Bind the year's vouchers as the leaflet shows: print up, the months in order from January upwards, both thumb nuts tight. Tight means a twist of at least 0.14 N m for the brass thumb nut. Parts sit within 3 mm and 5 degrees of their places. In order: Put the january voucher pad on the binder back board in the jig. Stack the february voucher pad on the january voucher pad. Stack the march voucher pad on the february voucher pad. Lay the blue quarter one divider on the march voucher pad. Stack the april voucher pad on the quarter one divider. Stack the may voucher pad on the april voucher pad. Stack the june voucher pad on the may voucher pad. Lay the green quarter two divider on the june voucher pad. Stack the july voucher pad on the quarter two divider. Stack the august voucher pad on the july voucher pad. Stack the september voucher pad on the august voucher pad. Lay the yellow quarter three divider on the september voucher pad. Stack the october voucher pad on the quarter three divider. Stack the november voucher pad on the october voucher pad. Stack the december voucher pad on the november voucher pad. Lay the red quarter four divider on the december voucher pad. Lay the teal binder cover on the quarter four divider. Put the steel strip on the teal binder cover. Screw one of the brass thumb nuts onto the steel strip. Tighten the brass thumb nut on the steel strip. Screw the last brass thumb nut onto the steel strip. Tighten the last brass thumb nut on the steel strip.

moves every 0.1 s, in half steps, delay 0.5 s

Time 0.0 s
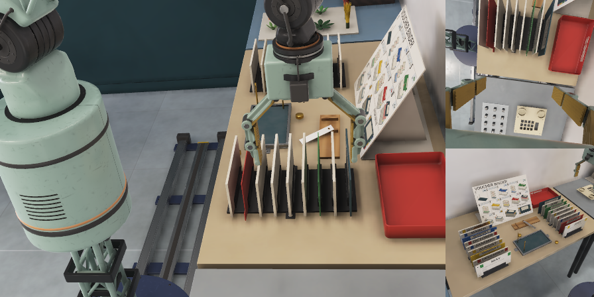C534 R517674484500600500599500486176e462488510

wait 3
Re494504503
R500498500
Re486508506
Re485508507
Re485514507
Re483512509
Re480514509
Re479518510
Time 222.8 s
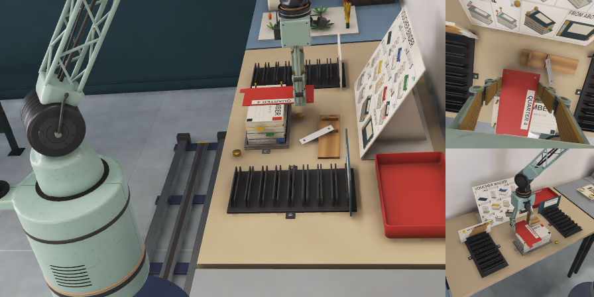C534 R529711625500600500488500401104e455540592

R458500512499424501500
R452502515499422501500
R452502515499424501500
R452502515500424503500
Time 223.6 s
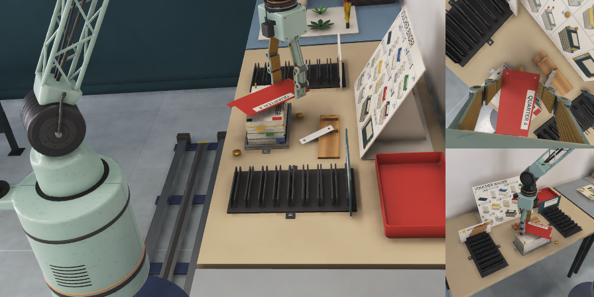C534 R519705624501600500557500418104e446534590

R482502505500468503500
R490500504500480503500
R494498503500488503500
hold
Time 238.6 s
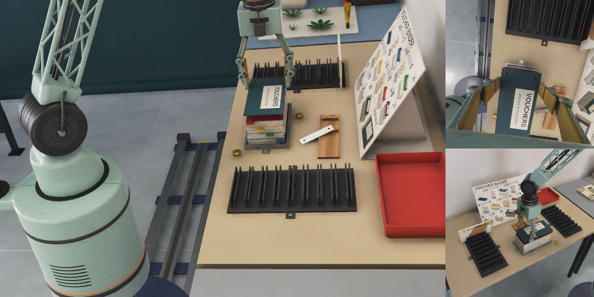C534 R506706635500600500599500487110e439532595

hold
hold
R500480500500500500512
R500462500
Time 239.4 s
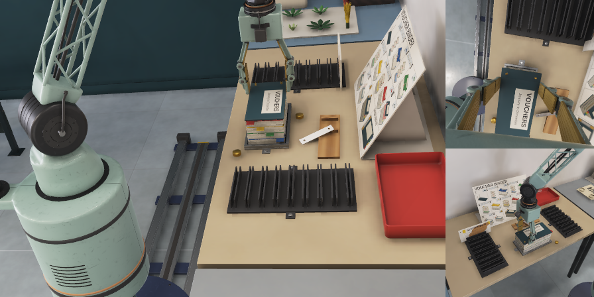C534 R506710635500600500599500487110e442534597

hold
hold
R499512499508500500500
R499522499516502498500
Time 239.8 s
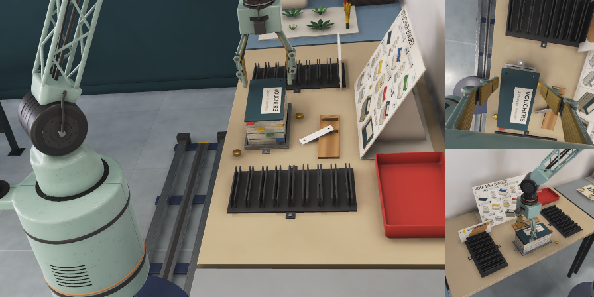C534 R506705635500600500599500487122e438531595

R501518496
hold
R500500500
hold
R500500500500500500476
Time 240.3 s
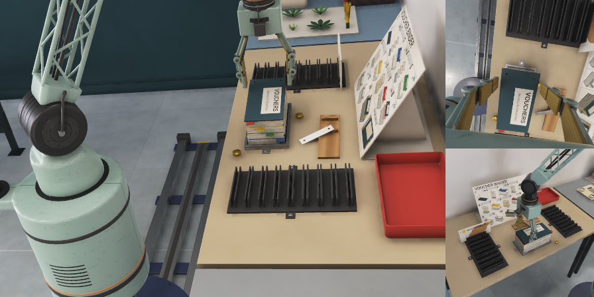C534 R506706636500600503599500488122e439531595

R500500500
hold
hold
hold
hold
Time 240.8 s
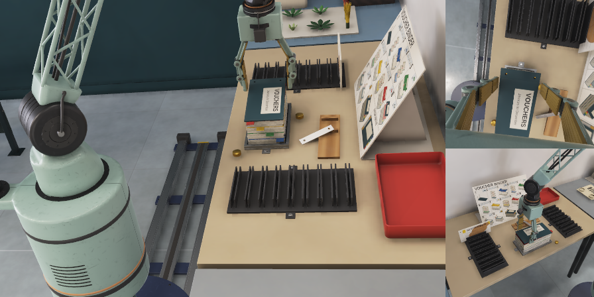C534 R506708635501600507599500487122e440531593

hold
hold
R500504500497500500500
R499510501493500502500
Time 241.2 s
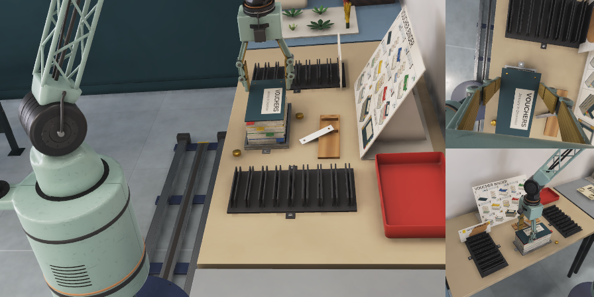C534 R506708635501600507599500487110e440531593

R500514503490500502500
R501512501490500502500
R501504501493500499500
R500502500
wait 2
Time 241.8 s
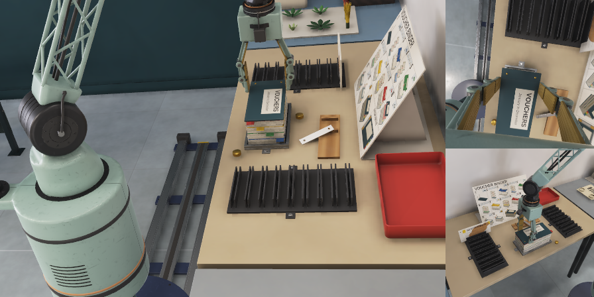C534 R505709635500600504599500487110e441532594

R500500500500500500512
hold
hold
R500500500
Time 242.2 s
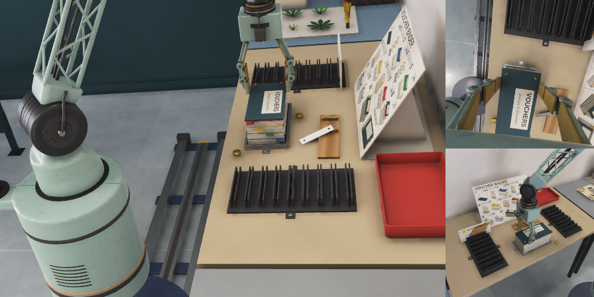C534 R506710636500600500599500487110e442534597

hold
hold
R500480500
R500462500
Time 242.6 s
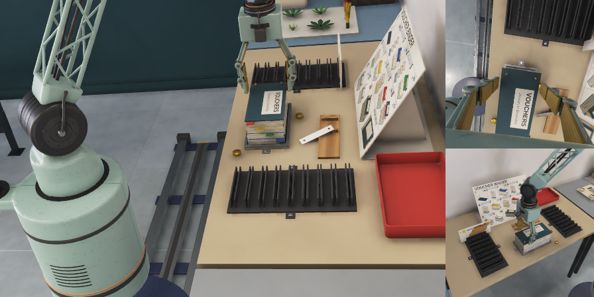C534 R506710635500600500599500487122e442534597

R499464499
hold
hold
hold
R501484499500502500460
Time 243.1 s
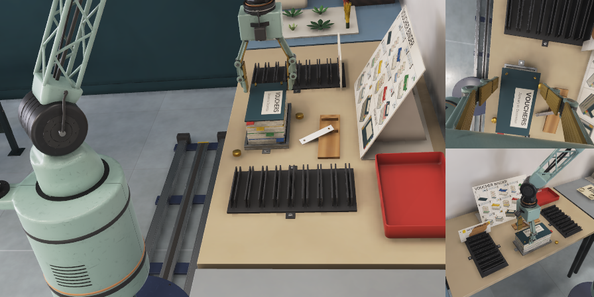C534 R506708636500600500599500487122e441533597

R507472493500504500460
R518474476500514500460
R533490457499526501460
R549500434500540503460
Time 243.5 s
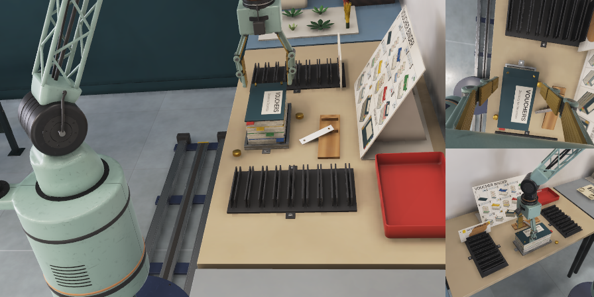C534 R506705635500600500599500487122e438531595

R563500416500548500460
R571500405500554500467
R573500403499558499500
R573506401496560499500
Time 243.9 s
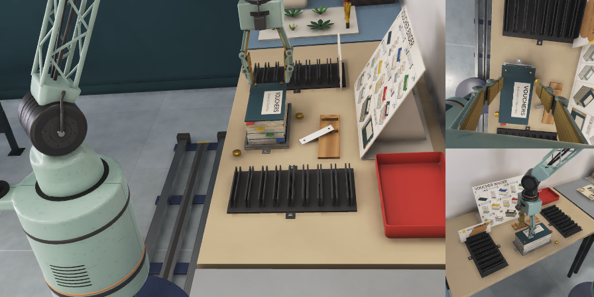C534 R508700632501600500598499480091e437530593

R569514408496560499500
R556540427497558497500
R540566450497554497500
R519588474496546496500
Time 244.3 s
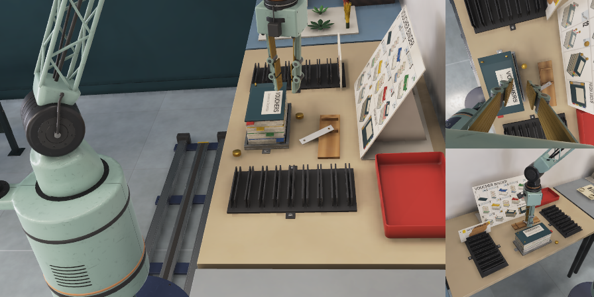C534 R521700615499600501585502447036e444531585

R507590490496538496500
R499572501497528497500
R499550501497520497500
R497524500
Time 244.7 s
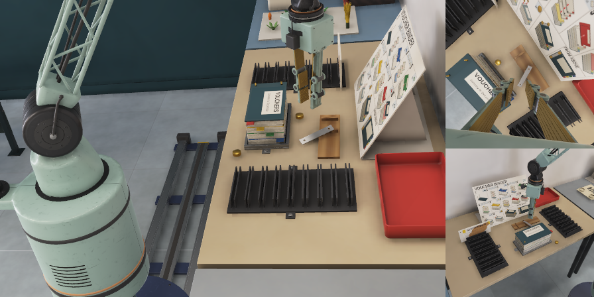C534 R534705598499600502556502417036e454535576

R499508501
hold
hold
hold
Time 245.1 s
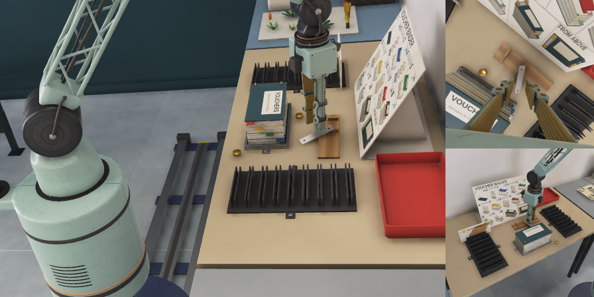C534 R536722596499600501533501406036e465543578

hold
hold
hold
hold
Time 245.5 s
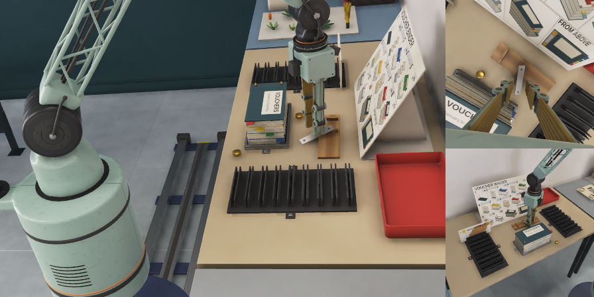C534 R535724596500600500531500405036e467545579

R500516500
R500532500
R500538500
R499528499
R500514500
R500506500
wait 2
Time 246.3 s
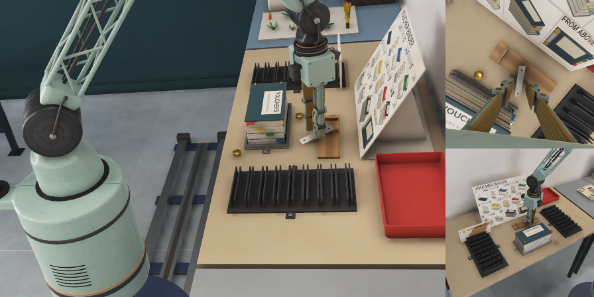C534 R535728596500600500531500405036e468546579

R500506500501500501464
hold
hold
hold
